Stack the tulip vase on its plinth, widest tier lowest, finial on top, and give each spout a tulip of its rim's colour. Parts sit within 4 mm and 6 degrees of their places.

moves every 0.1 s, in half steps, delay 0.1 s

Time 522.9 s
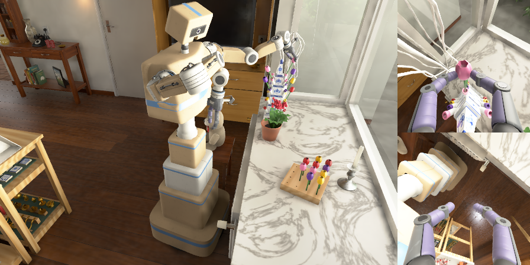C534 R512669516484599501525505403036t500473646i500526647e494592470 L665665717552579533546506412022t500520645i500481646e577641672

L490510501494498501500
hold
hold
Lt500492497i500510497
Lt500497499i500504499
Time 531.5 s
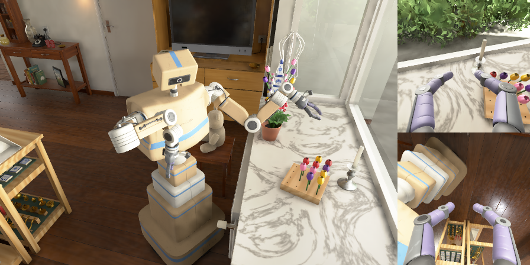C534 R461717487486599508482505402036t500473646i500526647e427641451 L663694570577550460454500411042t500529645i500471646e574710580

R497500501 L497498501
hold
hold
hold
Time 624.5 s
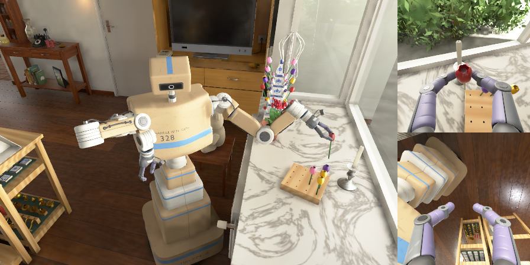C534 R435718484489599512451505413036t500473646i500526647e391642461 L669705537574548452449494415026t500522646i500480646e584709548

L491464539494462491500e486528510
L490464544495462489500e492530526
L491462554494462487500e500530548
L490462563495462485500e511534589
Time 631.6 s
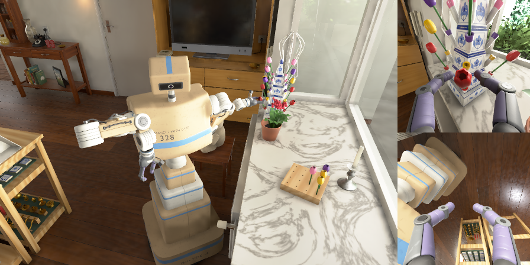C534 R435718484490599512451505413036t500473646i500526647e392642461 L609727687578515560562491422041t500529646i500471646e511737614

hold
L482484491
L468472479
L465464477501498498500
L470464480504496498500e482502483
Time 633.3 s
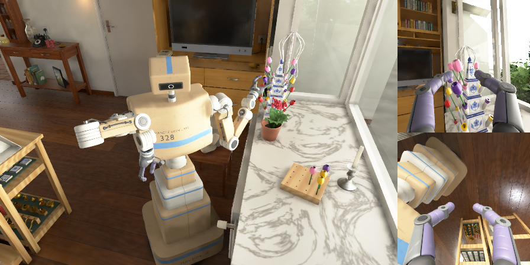C534 R435718484490599512451505413036t500473646i500526647e392642461 L605674665552458574582501443041t500529646i500471646e541746586

L556438429522502495500
L562450424517508499500
L564464420511512502500
L565472419507516504500
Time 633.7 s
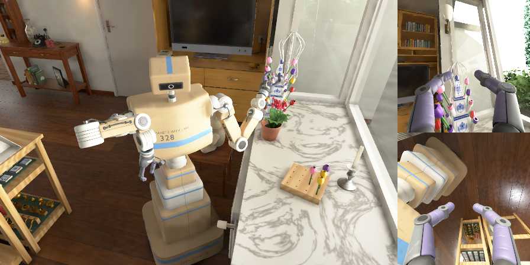C534 R435718484490599512451505413036t500473646i500526647e392642461 L618662649552446566581507442041t500529646i500471646e554743578

L565480416503518507500
L564488413499520509500
L564494410496522509500
L559496410493524510500
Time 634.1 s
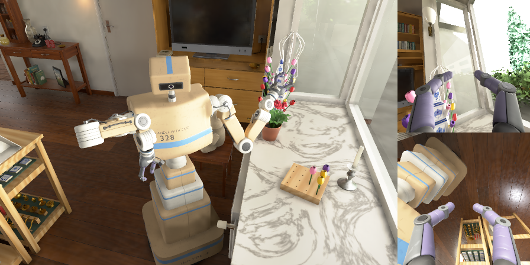C534 R435718484489599512451505413036t500473646i500526647e392642461 L633659630563449559573511432041t500529646i500471646e560739569

L559500407490524512500
L555502405487522516500
L551504404486522517500
L548506402483522518500
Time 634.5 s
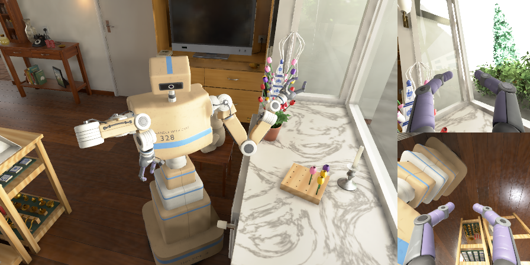C534 R435718484489599512451505413036t500473646i500526647e392642461 L646660610576460551560512421041t500529646i500471646e564733555

L543508402481520518500
L539510401479518517500
L535512399478518519500
L532514397477516521500
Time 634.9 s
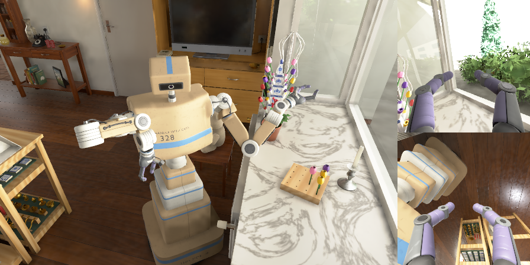C534 R435718484489599512451505413036t500473646i500526647e392642461 L656664588587477544547506412041t500529646i500471646e564722537

L528516399477514523500
L525518397476514525500
L519522395476512525500
L514524395479510525500
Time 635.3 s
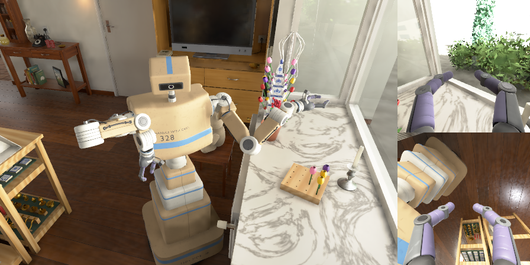C534 R435718484489599512451505413036t500473646i500526647e392642461 L662669566593499537537498407041t500529646i500471646e561706522

L510528397481508526500
L504532395480506527500
L497538400481504526500
L491542401484504525500
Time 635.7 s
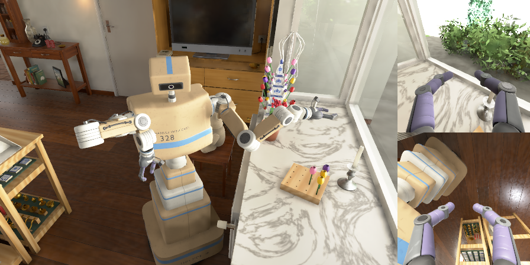C534 R435718484489599512451505413036t500473646i500526647e391642461 L664676543593521531534491406041t500529646i500471646e556693514

L484546404486504524500
L477550408489504524500
L469556413492504523500
L466560418495504523500
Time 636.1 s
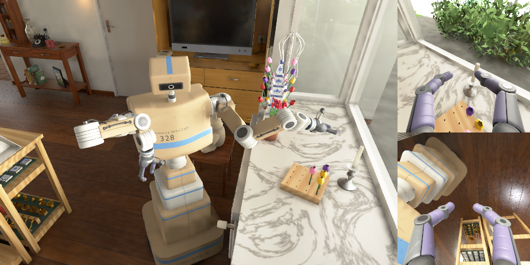C534 R435718484490599512451505413036t500473646i500526647e391642461 L661688522588540526533489406041t500529646i500471646e552684511

L462562423497502519500
L457566426500502519500
L454570432501504517500
L454572436502504516500
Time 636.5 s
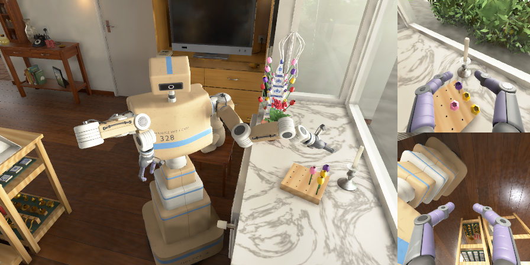C534 R435718484490599512451505413036t500473646i500526647e391642461 L652702506582552525533492406041t500529646i500471646e548680509

L454578443502504516500
L460578452501504513500
L471572467502504508500
L481564478503502507500
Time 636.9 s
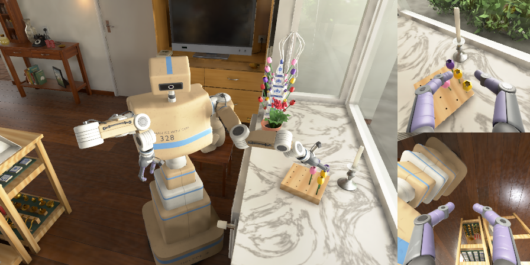C534 R435718484490599512451505413036t500473646i500526647e391642461 L644719494577559524531497405041t500529646i500471646e546682509

L492546490
L499528497499502502500
L501512503
L499502504
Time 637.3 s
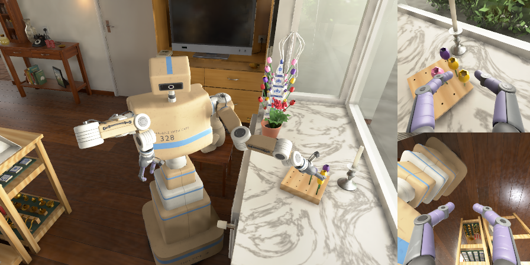C534 R435718484490599512451505413036t500473646i500526647e391642461 L642728491576561523530499405041t500529646i500471646e547685509

L499498504
hold
hold
L498498503
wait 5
L497496505
hold
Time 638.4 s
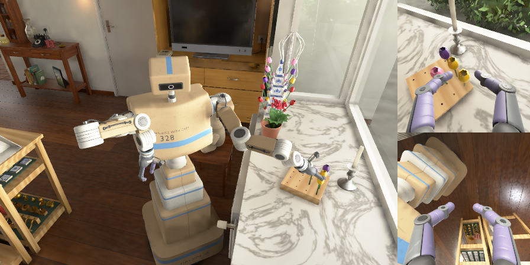C534 R435718484490599512451505413036t500473646i500526647e391642461 L642729491576561523530498405041t500529646i500471646e546685510

hold
hold
L504516505502500501500
L509536508502502501500
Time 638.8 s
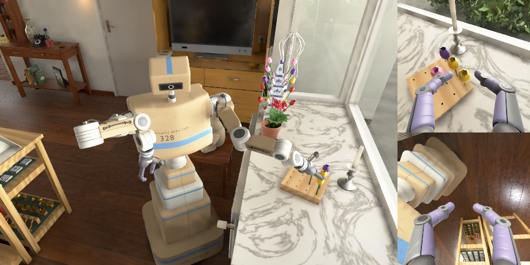C534 R435718484490599512451505413036t500473646i500526647e391642461 L642729491576561523530498405041t500529646i500471646e546686509

L511544509502502501500
L509540508
L508532505
L507524504
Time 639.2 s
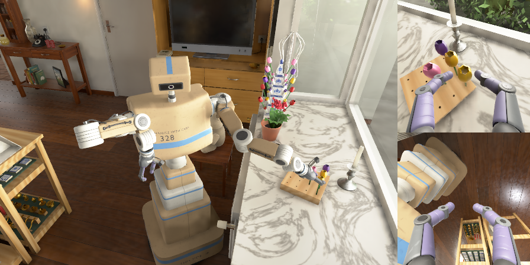C534 R435718484490599512451505413036t500473646i500526647e391642461 L645738492576561523529500404041t500529646i500471646e549689511

L504514505
hold
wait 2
Lt500496500i500505500
hold
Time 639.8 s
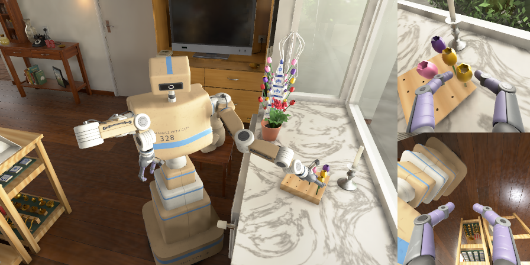C534 R435718484490599512451505413036t500473646i500526647e391642461 L646741493576561523529500404041t500529646i500471646e551691512

Lt500496500
Lt500496500i500505500
Lt500496500i500505500
Lt500496500
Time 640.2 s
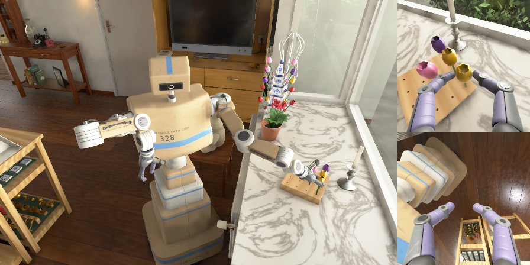C534 R435718484490599512451505413036t500473646i500526647e391642461 L646741493576561523529500404032t500525646i500476646e551691512

Lt500499500i500501500
Lt500497499i500506498
L498498503t500493498i500512496
Lt500490496i500517494
Li500515495
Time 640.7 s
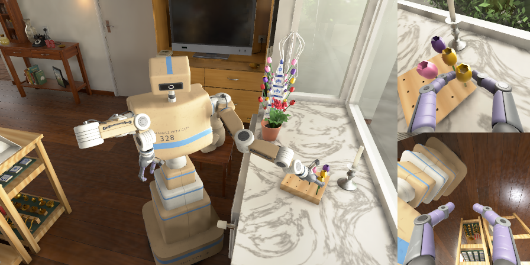C534 R435718484490599512451505413036t500473646i500526647e391642461 L646741493576561523529500404027t500522646i500479646e551691512

Lt500489497i500515495
hold
hold
L498474503
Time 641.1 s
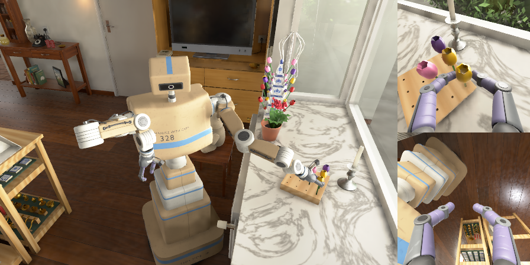C534 R435718484490599512451505413036t500473646i500526647e391642461 L646741493576561523529500404025t500521646i500480646e551691512

L497452505
L496440502
L496442499499502502500
L498438489495504504500
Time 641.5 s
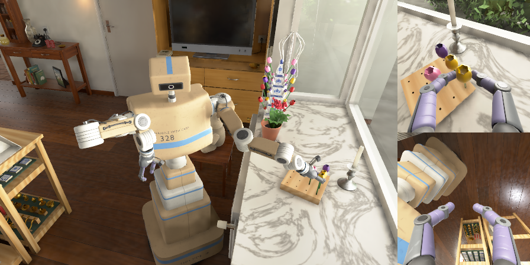C534 R435718484490599512451505413036t500473646i500526647e391642461 L646734492576561523529500404025t500521646i500480646e550687511

L497434476492506504500
L498424470488506507500
L500414471485508509500
L502414487485506509500
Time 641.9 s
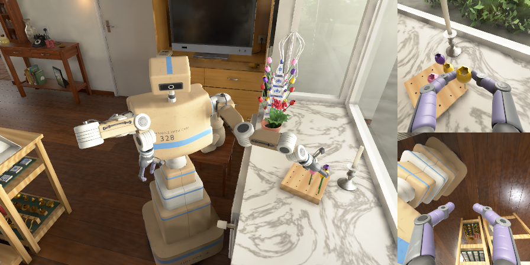C534 R435718484490599512451505413036t500473646i500526647e391642461 L645720487574565517526496403025t500521646i500480646e551677510

L506418506486504507500
L510426528488502504500
L514432548490498501500
L519438570492494497500
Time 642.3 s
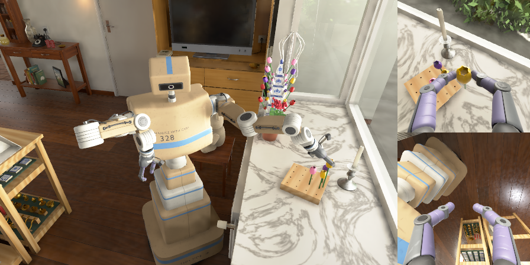C534 R435718484490599512451505413036t500473646i500526647e391642461 L647703487571570507523487403025t500521646i500480646e553665512

L521442588493492496500e494482501
L522448601496492495500e494484501
L522454605500492493500
L522460608501490491500
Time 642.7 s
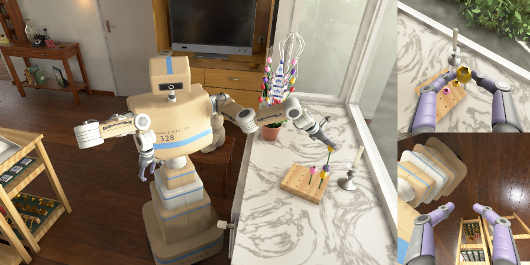C534 R435718484490599512451505413036t500473646i500526647e391642461 L651692504573568507526481405025t500521646i500480646e552661512

L522466605501490491500
L522468608503490492500
L522470612503490492500
L522474612504492493500
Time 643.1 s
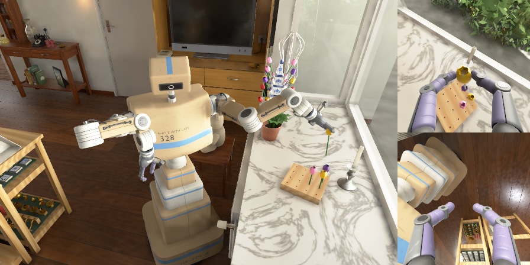C534 R435718484490599512451505413036t500473646i500526647e391642461 L657684526576564512531480407025t500521646i500480646e556661513

L520474611507492493500
L518476610507492493500
L518480610509492494500
L518482610511494495500
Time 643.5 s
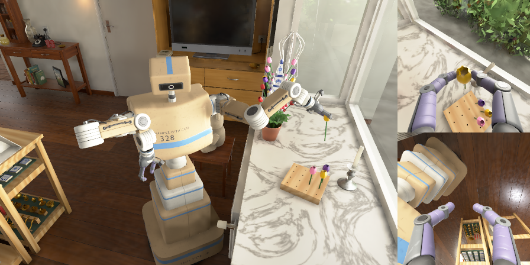C534 R435718484490599512451505413036t500473646i500526647e391642461 L661679550578559519536482408025t500521646i500480646e564660518

L517484612512496496500
L514486610514498497500
L513486611517498499500
L511488615519498500500
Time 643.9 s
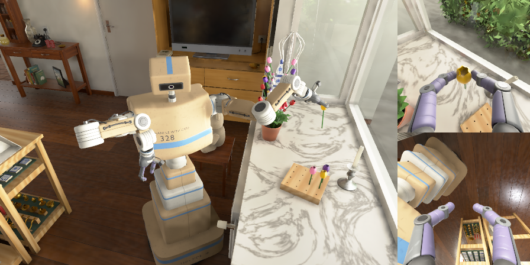C534 R435718484490599512451505413036t500473646i500526647e391642461 L666677573579556526538489408025t500521646i500480646e574659525

L511492615521500502500
L508496615524504504500
L507498613526506508500
L503502612528506511500
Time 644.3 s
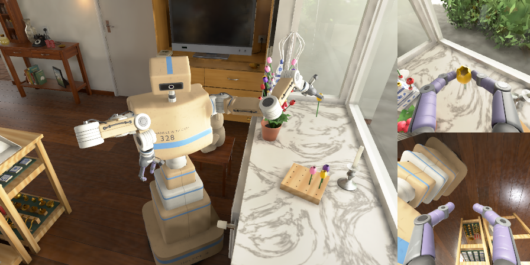C534 R435718484490599512451505413036t500473646i500526647e391642461 L669676598578553533537504407025t500521646i500480646e584658536

L501504611530506513500
L499508614532508516500
L496512612531508518500
L492514614530508520500
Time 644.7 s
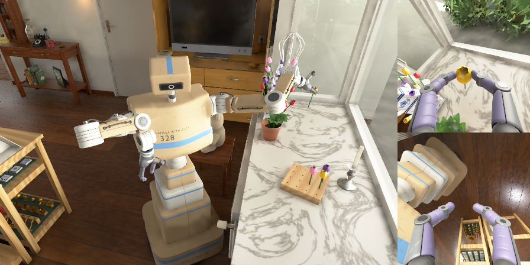C534 R435718484490599512451505413036t500473646i500526647e391642461 L670677621575552541531527409025t500521646i500480646e593659550

L489516612527506520500
L485518610521500519500
L482520608515492514500
L476524602504484508500
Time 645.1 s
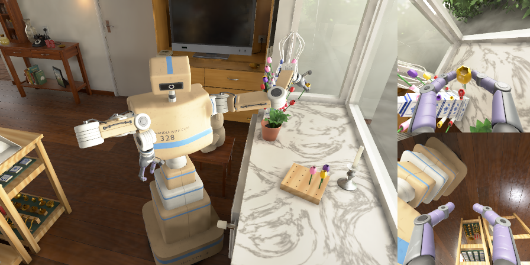C534 R435718484490599512451505413036t500473646i500526647e391642461 L668682645568555549521549415025t500521646i500480646e598661567

L473532592496478502500
L472538575494478498500
L476542558493482496500
L482534534495490497500
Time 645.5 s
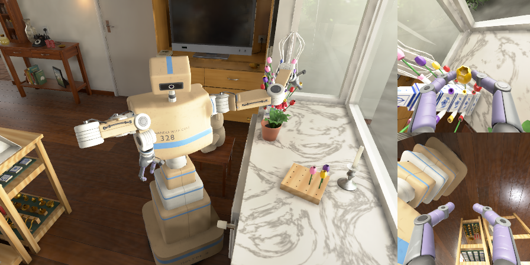C534 R435718484490599512451505413036t500473646i500526647e391643461 L663689665559557557531549419025t500521646i500480646e600663579

L487524520498494499500
L492512509
hold
hold
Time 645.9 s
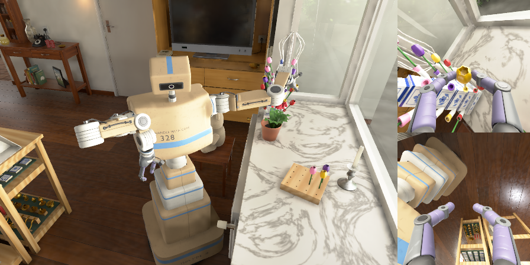C534 R435718484490599512451505413036t500473646i500526647e391643461 L661695670557558559536547419025t500521646i500480646e600665581

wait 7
L496496499
hold
hold
hold
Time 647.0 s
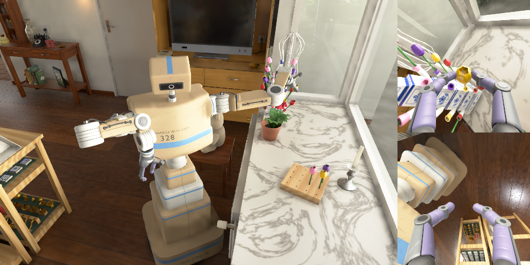C534 R435718484489599512451505413036t500473646i500526647e391642461 L660695670557558559536547419025t500521646i500480646e600665580

L494504501501502498500
L491510503
L490516508
L491518511501500498500
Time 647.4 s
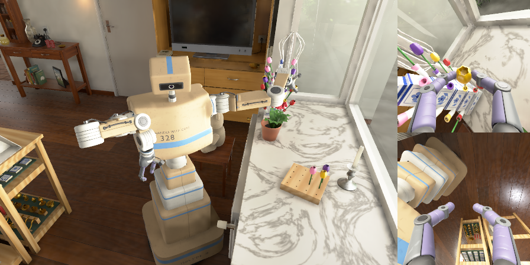C534 R435718484489599512451505413036t500473646i500526647e391642461 L660697670558557559535548419025t500521646i500480646e600666580

L490522512
L490520512
L491520513
L492518512
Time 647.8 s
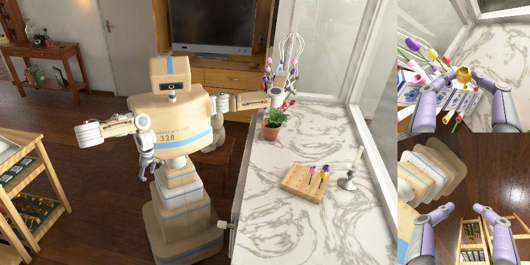C534 R435718484490599512451505413036t500473646i500526647e391642461 L658702673558556559535548420025t500521646i500480646e600668580

L493510507
L496502502
hold
hold
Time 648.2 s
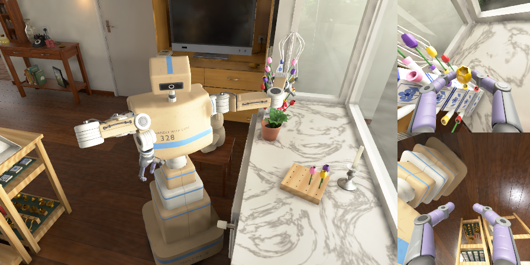C534 R435718484490599512451505413036t500473646i500526647e391642461 L658705674558556559536548420025t500521646i500480646e600669581

L497496501t500492497i500511497
Lt500497499i500504499
Lt500501500i500499500
Lt500503500i500497500
Lt500505500i500495500
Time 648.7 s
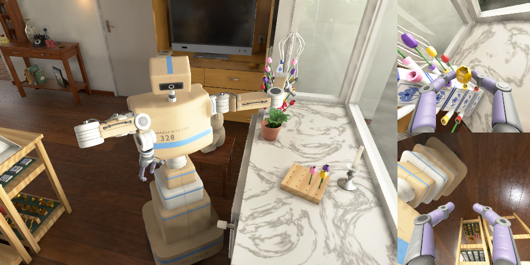C534 R435718484489599512451505413036t500473646i500526647e391643461 L658705674558556559536548420028t500522646i500478647e600669581

Lt500508500i500493500
Lt500506500
Lt500503500
hold
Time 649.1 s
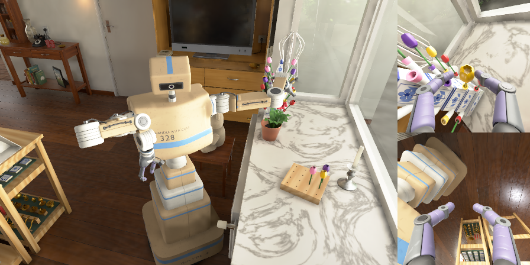C534 R435718484489599512451505413036t500473646i500526647e391642461 L658705674558556559536548420042t500530646i500472647e600669581

hold
hold
L493478488
L489460476
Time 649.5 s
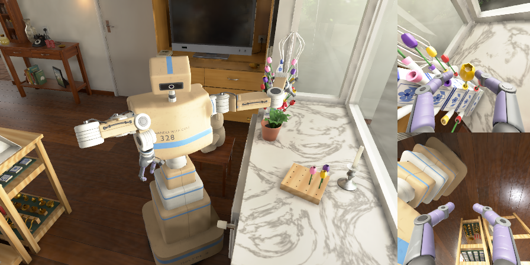C534 R435718484489599512451505413036t500473646i500526647e391642461 L658705673558556559536548420043t500530646i500471647e600669581

L490456472
L497464476499502497500
L512472474499506494500
L528478468499510490500
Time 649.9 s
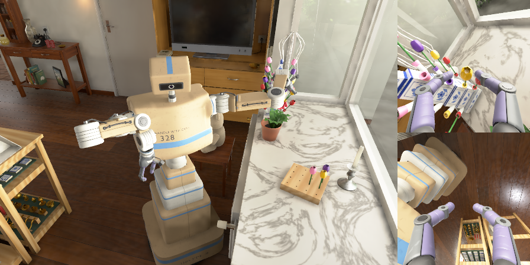C534 R435718484489599512451505413036t500473646i500526647e391642461 L657697668559556558535547419043t500530646i500471647e600667576

L547482454498518484500
L562482442497524479500
L573486433495528478500
L573490429495530478500e498492482
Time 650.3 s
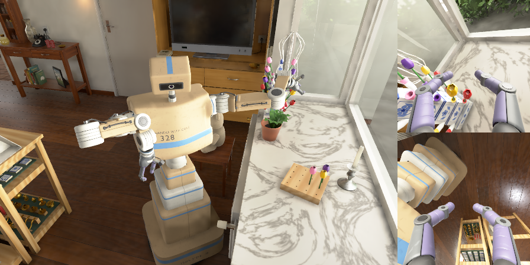C534 R435718484489599512451505413036t500473646i500526647e391642461 L669693657573549548529542414043t500530646i500471647e600666572

L572492423494534480500e498488489
L567494420493536481500
L559498414493536486500
L549504410492536490500
